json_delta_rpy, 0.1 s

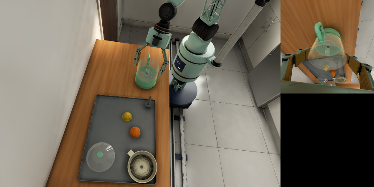R 591 139 131, 35 26 -90, -60 80 -1, 149. Base. Camera 1009 666 903, -32 -42 -85, -88 46 10

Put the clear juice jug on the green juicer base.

{"arm": {"grip": 0.94}}
